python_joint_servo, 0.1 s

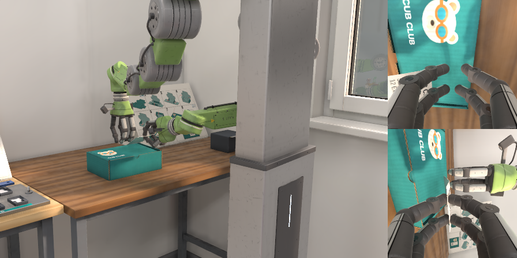R joints -50 -60 68 73 89 66 -110, 453 -69 952, 94 -12 -33, 33 -5 94, 0, tips 19 -12 144, 18 1 143, -18 2 143, -18 -11 145. L joints -26 40 17 38 44 -121 -119, 586 -59 914, -6 -1 -100, 99 -13 -6, 17, tips 19 21 150, 18 -12 147, -18 -11 146, -18 12 147. Torso joints 777. Base. Camera -735 1075 1324, 63 -75 -21, -76 -65 2
right.servo_j([-0.869, -1.052, 1.191, 1.279, 1.555, 1.151, -1.918])
right.gripper.move(0.000)
right.move_thumb(0.019, -0.012, 0.144)
right.move_index(0.018, 0.001, 0.143)
right.move_middle(-0.018, 0.002, 0.143)
right.move_ring(-0.018, -0.011, 0.145)
left.servo_j([-0.455, 0.706, 0.295, 0.661, 0.760, -2.117, -2.083])
left.gripper.move(0.017)
left.move_thumb(0.019, 0.021, 0.150)
left.move_index(0.018, -0.012, 0.147)
left.move_middle(-0.018, -0.011, 0.146)
left.move_ring(-0.018, 0.012, 0.147)
torso.move(0.777)
base.move(0.000, 0.000, 0.000)

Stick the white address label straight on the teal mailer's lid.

right.servo_j([-0.836, -0.985, 1.184, 1.228, 1.561, 1.117, -1.923])
right.move_thumb(0.018, -0.009, 0.143)
right.move_index(0.018, -0.005, 0.140)
right.move_middle(-0.018, -0.005, 0.140)
right.move_ring(-0.018, -0.004, 0.143)
left.servo_j([-0.456, 0.687, 0.366, 0.669, 0.810, -2.206, -2.026])
left.gripper.move(0.009)
left.move_thumb(0.019, 0.012, 0.147)
left.move_middle(-0.018, -0.012, 0.146)
